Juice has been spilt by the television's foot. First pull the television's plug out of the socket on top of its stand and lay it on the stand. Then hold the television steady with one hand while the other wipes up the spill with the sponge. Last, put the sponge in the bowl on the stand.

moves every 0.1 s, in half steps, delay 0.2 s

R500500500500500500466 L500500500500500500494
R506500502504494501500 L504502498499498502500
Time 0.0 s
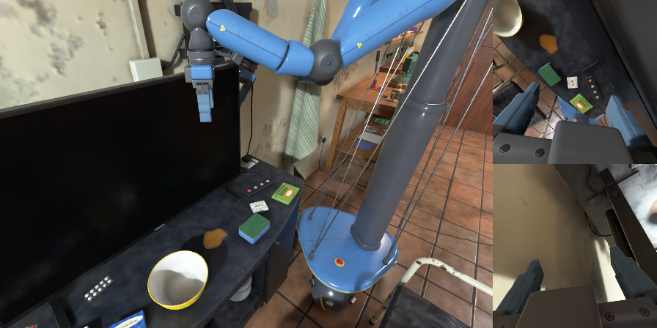C533 R489578484454587481543502410094e586558517 L478562411500600500494500600094e554528416

R511504505513484502500 L509506497497494505500
R523508508528470502500 L519514493493488510500
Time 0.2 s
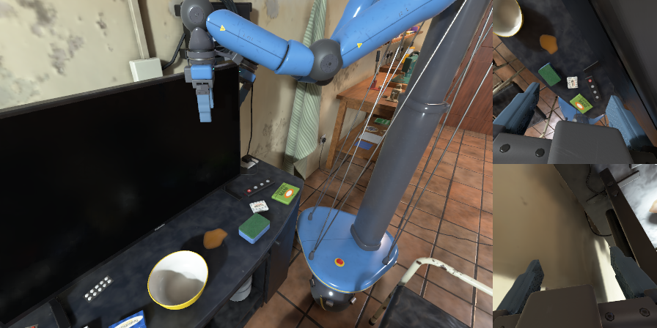C533 R490578485455587482546505411093e587559518 L478562411499600499493501600093e554528416

R534510513539456502500 L527520492491484518500
R541510515547448502500 L538528489488478521500
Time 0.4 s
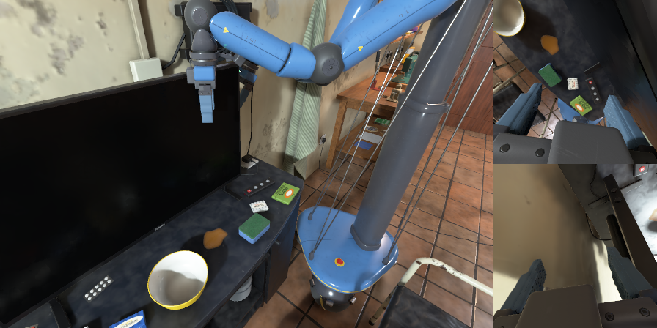C533 R493580486456589487557516420065e588559517 L480564410494600496487503599088e557532417

R541512515550444500500 L548534486485474526500
R538514511552444498500 L553538482484472528500
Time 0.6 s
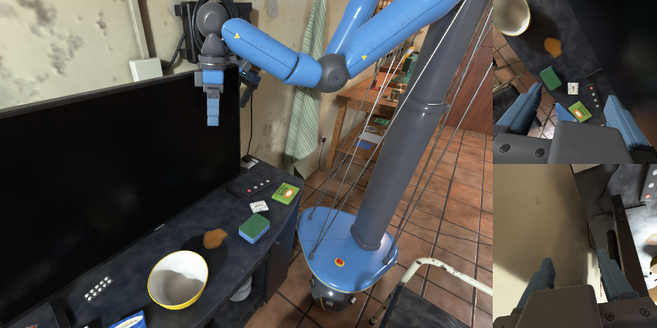C533 R496581487457590492568527432060e590560517 L483567410488599492481505598088e564540418

R535514509553446497500 L554538480486472529500
R532514507555446493500 L553538482486472529500
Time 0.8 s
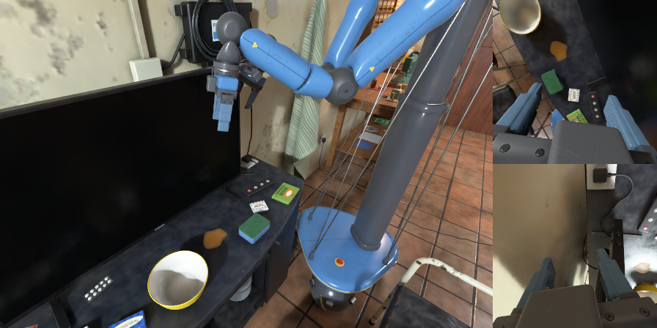C533 R501583489459591504583539461060e592561516 L491572407476596483467509594088e574548419

R528512504558448493500 L555538482486472529500
R525510502558450493500 L555536482486472529500
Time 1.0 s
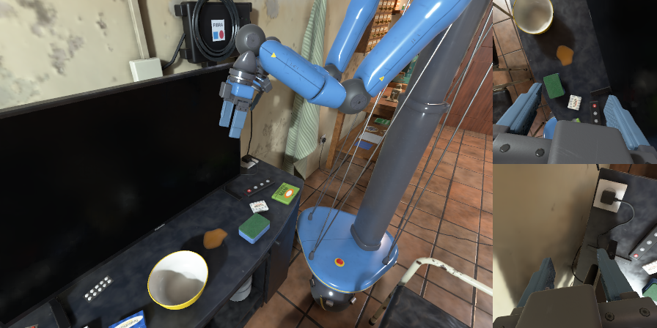C533 R504584489459591512589542481060e594561515 L495575406470593477458509590088e585555420

R523508501556450492500 L557534483484472528500
R522508500556450492500 L557532483484474528500
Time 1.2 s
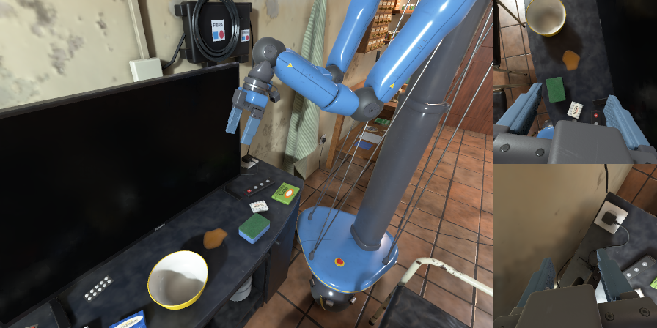C533 R507585490458587526591540514060e596561514 L503580403461586466445508583088e596560421

R520508499559450491500 L557532483486474529500
R518506498559452491500 L552530484488476526500
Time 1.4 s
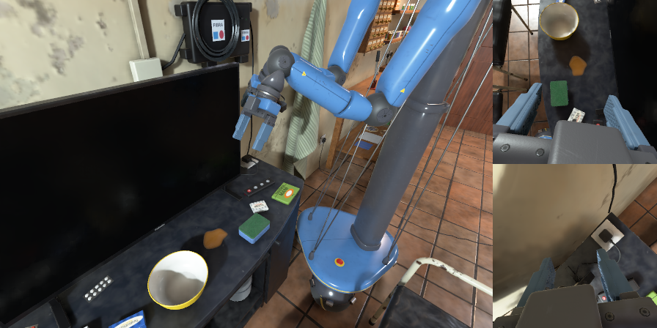C533 R509586490455583534588534533060e598562513 L508583402458581459439508579088e607564422

R517504497554454490500 L543524485490482522500
R512504496546462492500 L531518489493486517500
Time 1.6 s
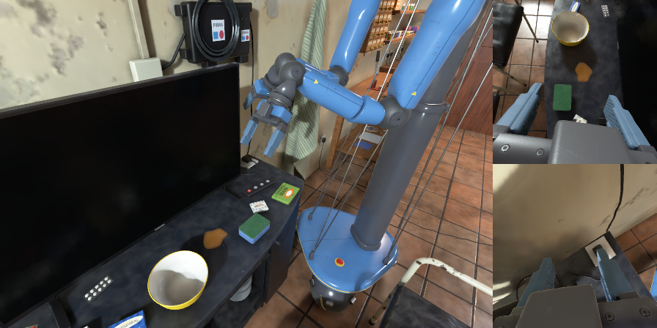C533 R511586489451576543581521556060e601562512 L514586400454574451431504572088e617565422

R509504497532472495500 L522512493494490513500
R504502498517484497500 L511506495496494507500
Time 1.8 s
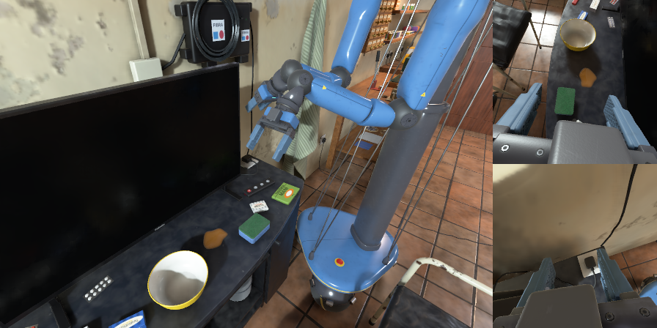C533 R513587489446569549571507570060e603563512 L517588398452569447427501568088e623566421

R502500501
hold
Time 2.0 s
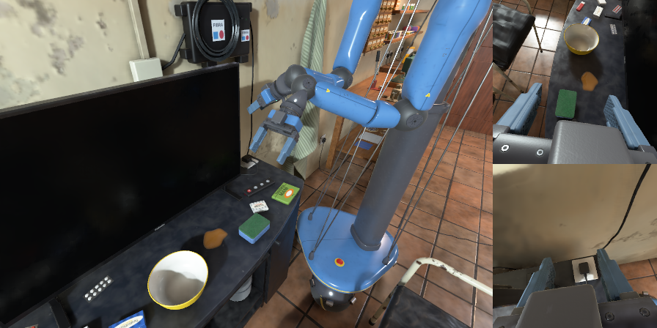C533 R513587489444566550566500575060e604563513 L519589398451567444425500566088e625566421

R500500500500500500500
L502500501
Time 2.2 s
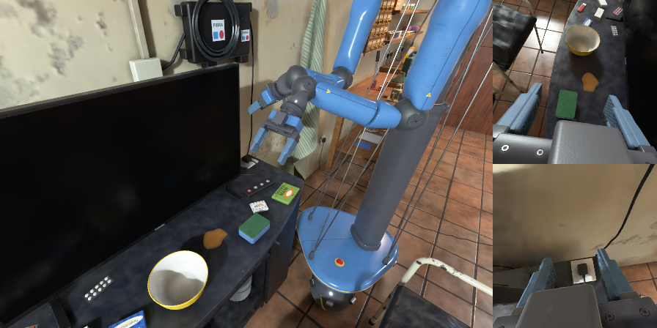C533 R513587489444566550566500575060e604563513 L519589398451567444425500566088e625566421

R500502500 L502504501
R500510500e500510500 L500510500e500510500
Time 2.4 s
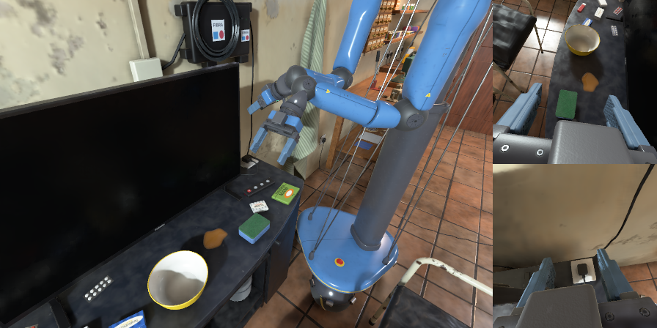C533 R513587489443566550566500575060e604563513 L519589398451567444425500566088e625566421

R500522500e500524500 L500520500e500524500
R500532500e500534500 L500530500e500534500
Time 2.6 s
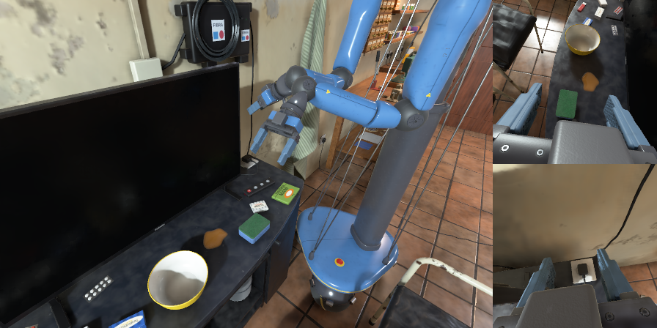C533 R513589489443566550566500575060e604564513 L519591398451567444425500566088e625567421

R500538500e500538500 L500540500e500538500
R500546500e500540500 L500548500e503540499
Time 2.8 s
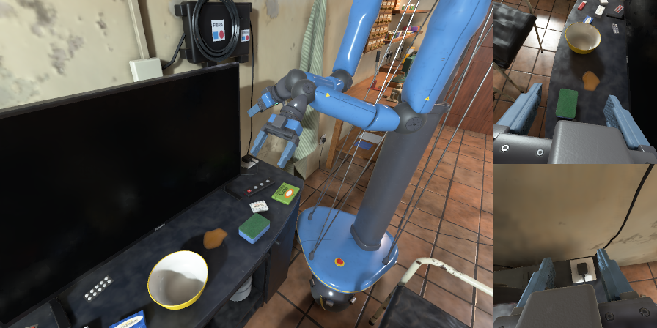C533 R513592489443566550566500575060e604568513 L519593398451567444425500566088e625571421

R500550500e502540501 L500550500e503540499
R502544501e500540500 L500542500e500540500
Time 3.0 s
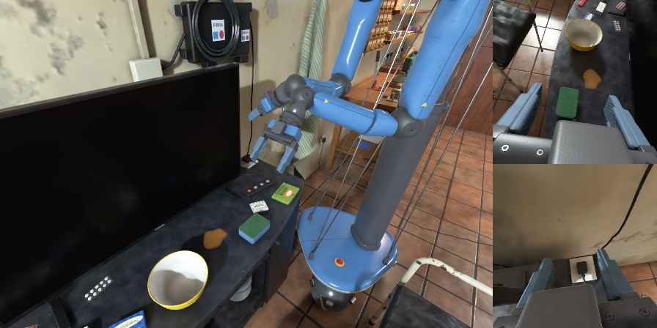C533 R513597489444566550566500575060e604572513 L519599398451567444425500566088e625575421

R502538501e500540500 L500538500e500540500
R500538500e500540500 L500538500e500540500
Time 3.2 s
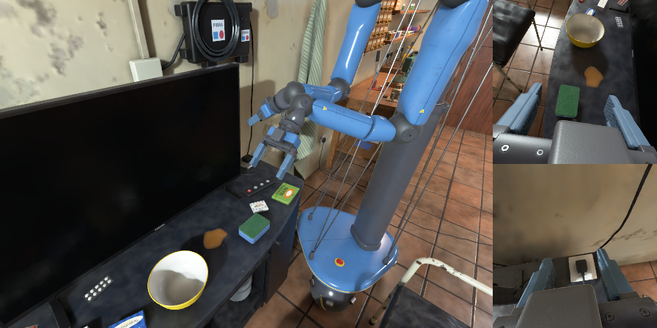C533 R513602489444566550566500575060e605577513 L519604398451567444425500566088e626579421

R500538500e498540499 L500538500e500540500
R500538500e498540499 L500540500e500540500
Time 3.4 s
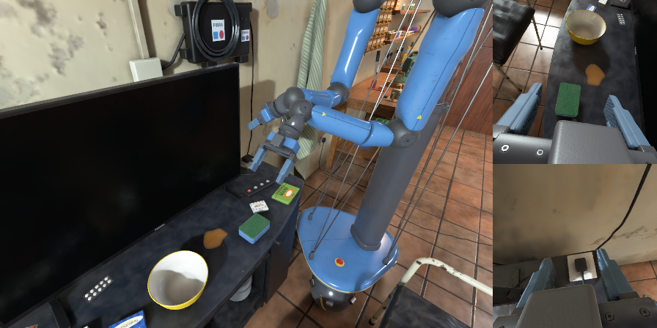C533 R513608489444566550566500575060e605581513 L519609398451567444425500566088e626584421

R500536500e498540499 L500538500e500540500
R500538500e498540499 L502538501e500540500
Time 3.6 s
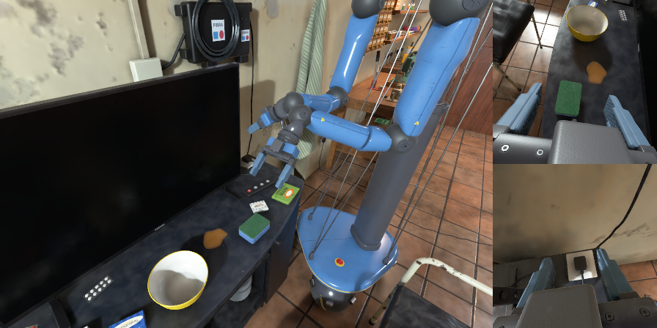C533 R513612489444566550566500575060e605585513 L519614398451567444425500566088e625588421

R500542500e500540500 L502540501e502540501
R500540500e500540500 L500538500e500540500
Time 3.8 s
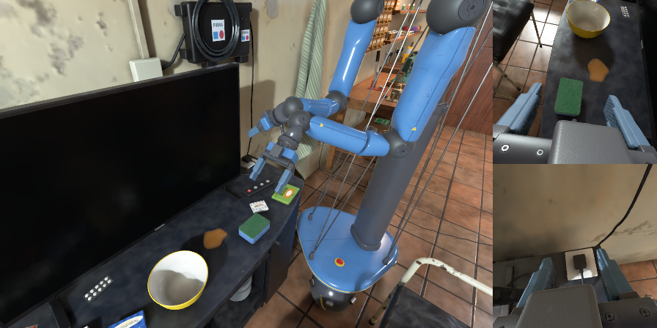C533 R513615489444566550566500575060e605590513 L519617398451567444425500566088e626593421

R501538498e500540500 L500538500e500540500
R501538498e500540500 L500538500e500540500
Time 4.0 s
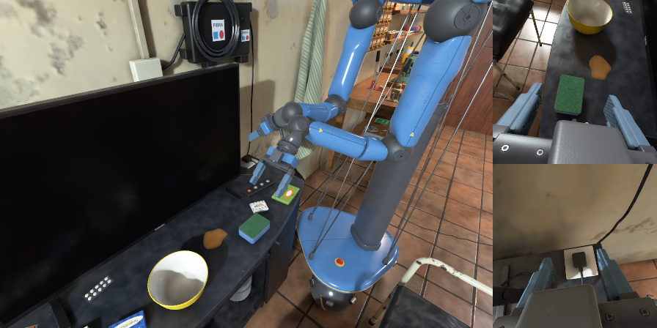C533 R513620489443566550566500575060e605594513 L519622398451567444425500566088e626597421

R500538500e500540500 L500540500e500540500
R500540500e500540500 L500540500e500540500
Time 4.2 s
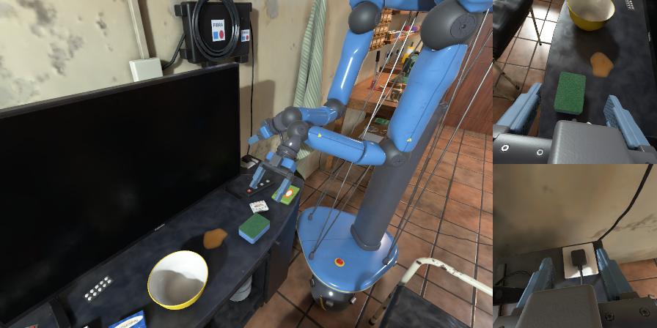C533 R513626489443566550566500575060e605599513 L519627398451567444425500566088e626602421

R500538500e500540500 L500538500e500540500
R500538500e500540500 L500538500e500540500
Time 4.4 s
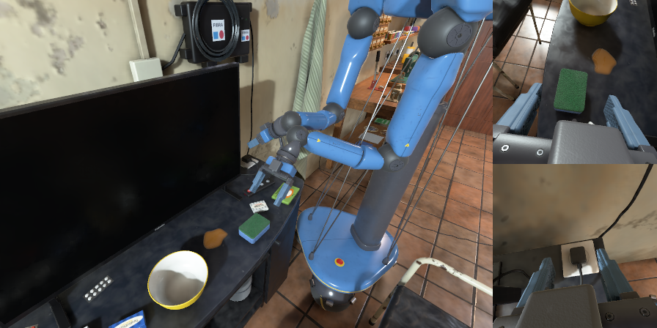C533 R513629489443566550566500575060e605603513 L519631398451567444425500566088e626606421

R500540500e500540500 L500538500e500540500
R500536500e500540500 L500536500e500540500
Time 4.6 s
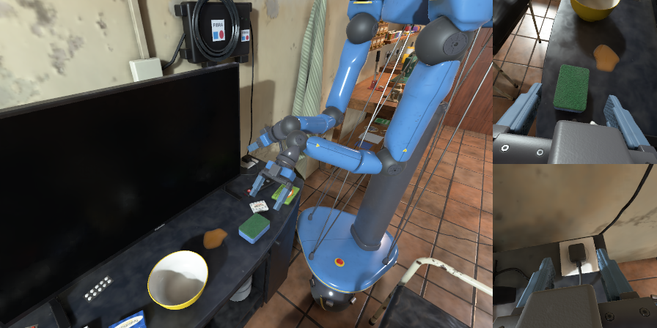C533 R513634489443566550566500575060e605608513 L519636398451567444425500566088e625611421

R502526501e498540499 L500528500e500540500
R502516501e498528499 L500516500e500528500
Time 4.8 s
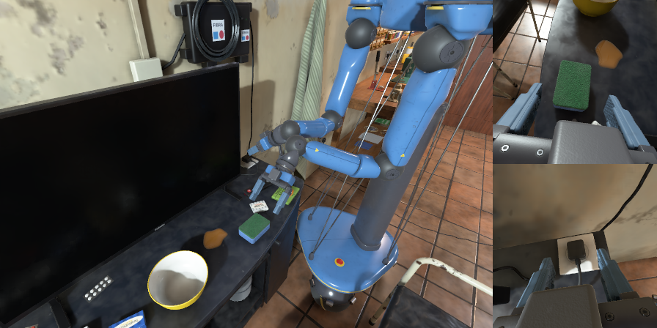C533 R513637489443566550566500575060e605612513 L519639398451567444425500566088e625615421

R500508500 L500506500
hold
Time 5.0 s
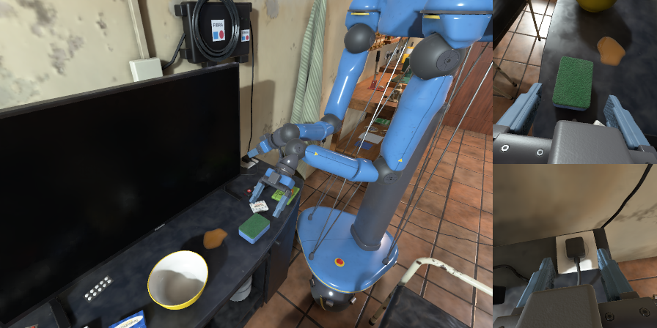C533 R514639489444566550566500575060e604616513 L519641398451567444425500566088e625619421

hold
hold
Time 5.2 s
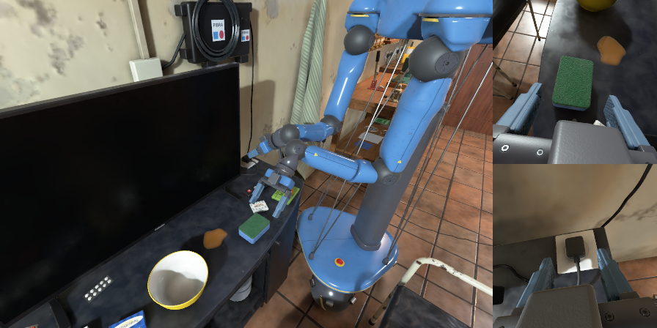C533 R513639489443566550566500575060e604616513 L519641398451567444425500566088e625619421

R487512513
R472526524
